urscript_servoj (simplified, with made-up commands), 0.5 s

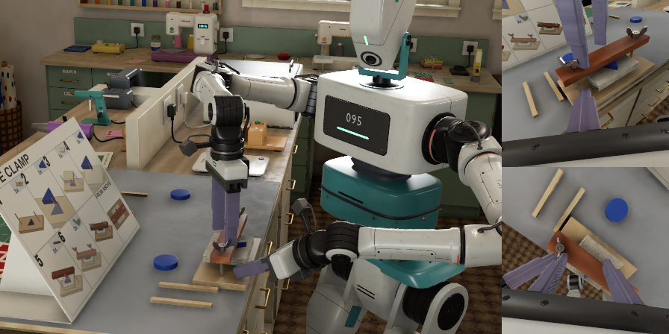R joints 103 10 -94 77 -77 91 82, 489 -10 120, 0 0 -100, -28 -96 0, 71. L joints 68 56 -81 106 -66 34 -47, 495 61 62, 24 -82 -52, -96 -28 -1, 0. Torso joints 356. Base. Camera 1239 1057 732, -57 -75 -34, -80 60 3
right: servoj([1.7965, 0.1786, -1.6432, 1.3400, -1.3480, 1.5884, 1.4358])
right: rq_move(114)
left: servoj([1.1888, 0.9816, -1.4198, 1.8520, -1.1510, 0.5915, -0.8141])
left: rq_move(255)
set_torso([0.356])
set_base([0.000, 0.000, 0.0000])

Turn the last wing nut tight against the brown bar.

right: servoj([1.7718, 0.0467, -1.6480, 1.0317, -1.3573, 1.6145, 1.2602])
right: rq_move(113)
left: servoj([1.1913, 0.9763, -1.4304, 1.8465, -1.1622, 0.5987, -0.8047])
set_base([0.000, 0.000, -0.0002])
